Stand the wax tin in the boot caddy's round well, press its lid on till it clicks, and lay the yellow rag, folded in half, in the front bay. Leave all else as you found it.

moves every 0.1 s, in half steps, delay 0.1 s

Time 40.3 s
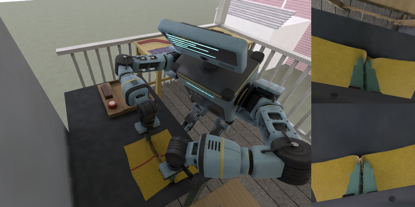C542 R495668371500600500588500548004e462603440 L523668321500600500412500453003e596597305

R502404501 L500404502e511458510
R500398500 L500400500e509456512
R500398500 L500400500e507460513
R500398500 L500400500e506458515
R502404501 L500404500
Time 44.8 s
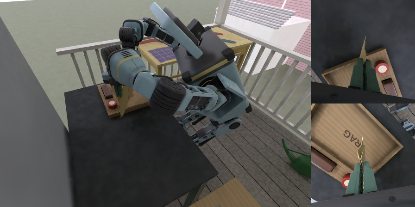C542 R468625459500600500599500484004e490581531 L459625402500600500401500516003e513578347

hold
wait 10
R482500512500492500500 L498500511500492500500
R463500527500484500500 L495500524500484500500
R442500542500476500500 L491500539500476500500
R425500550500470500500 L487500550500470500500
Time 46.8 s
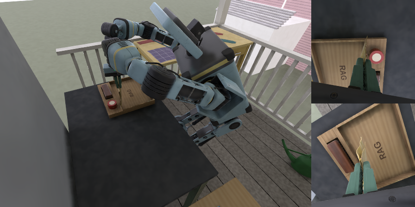C542 R442625476501600499598500522004e488588535 L456625420500600500402500479003e506575363

R432526536500470502500 L489526558500470502500
R460548524499480504500 L497550540501480504500
R491564512498492509500e500526535 L505564519497492507500
R515562513495498514500e512526567 L519562512495500514500
R530550516490500521500e522522587 L532552515490502521500
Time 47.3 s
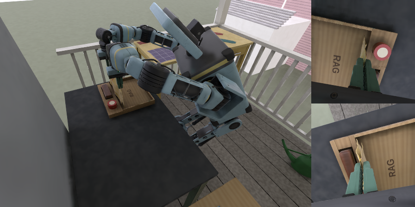C542 R429635484498600499591502542004e487594535 L454635433498600499410497457003e502577373

R538544520489502523500 L537544518489500523500e502496500
R539544520489502521500 L537542518489500523500e499502502
R537544518489500521500 L535542517489500523500e496502511
R537542518489500521500 L537540516489500521500e490510521
R537540518489500523500 L537540518489500521500e490508527
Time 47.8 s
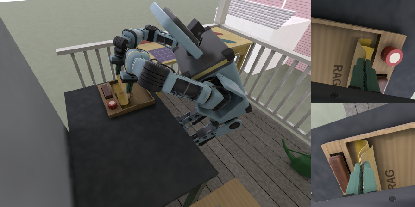C542 R439649490476596488587527541004e495601558 L464649438475596488413472459003e502576374

R537540518489500523500 L537540518489500523500
R537542518489500521500 L537540518489500523500
R537542518489500521500 L537540516489500523500
R537540518489498521500 L537540516489500521500e488518554
R537538518489498521500 L537538518490500521500e484532555
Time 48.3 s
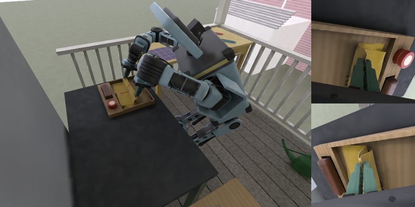C542 R450660495456587478579549537004e506609575 L474660443455587478421450464003e500576386

R533534517490500519500 L533534517492500518500e490524556
R528528514493500514500 L530528514493498514500
R523522511 L525522511496498507500
R519516510499500502500 L518516508
R512510506 L512510506
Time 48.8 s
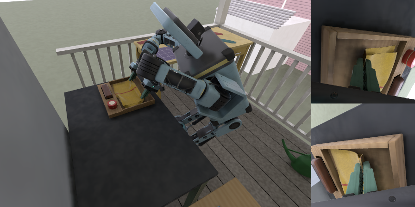C542 R457667498445579473572561534004e517616584 L482667447445579473429438467003e498582399

hold
hold
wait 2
R505496503 L507498503
R512494506 L512494506
R514494507 L514494507
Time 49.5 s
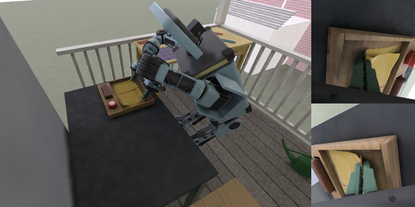C542 R459669499445579472571562533004e519616585 L484669448445579472429439466003e498583401

R512494507 L512494506
L507496503
hold
R500500500
hold
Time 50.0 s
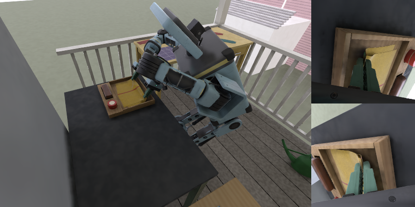C542 R461667500445579472571562533004e521616587 L486667449445579473429439466003e498582402

R500500500500500500512 L500500500500500500513
R498498500
R498498499 L498498499
R498496499 L498496499
R500494500 L500494500
R509486504 L512484506
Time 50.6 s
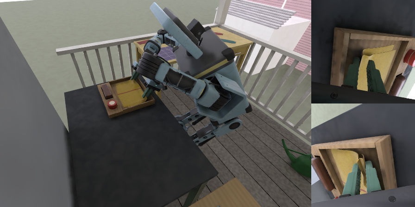C542 R461667500445579472571562533012e521616587 L486667449445579473429439467016e498582402

R518476508 L516474509500500500484
R524468513 L501472504501500498500
R523466511501500498540 L478474495504500493500
R516466507504500493540 L448484481507500486500
R509466504507498488540 L426490472509500484500
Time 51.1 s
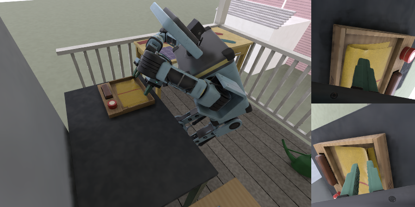C542 R466660503445579473572561533017e525614589 L486661450447581474427441466000e499579399

R502466501510498481538e480470486 L415494469510498481500e493514428
R500464500511498479500e470464478 L415496471510498481500e496516437
R500464500513498476500 L426506472509498486500
R500462502513500476500 L437516476507500488500
R500464500513500476500 L444524480506500490500
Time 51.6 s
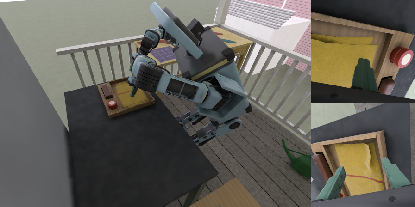C542 R467650503460589480580545540070e519606585 L465660442462590480419457460000e497584381

R502468500511500479500 L448528481504500491500
R502474500509500484500 L458526485504500493500
R500482502506500490500 L469520489503500495500
R500492500503500495500 L484512493
R500498500 L496504499502500500500
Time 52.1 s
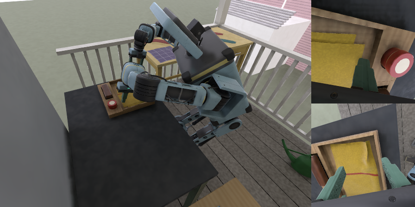C542 R467643503475596488586527543070e512600579 L453666437469594484416465458000e495592377

hold
hold
L500500500
L498504499
L498508499
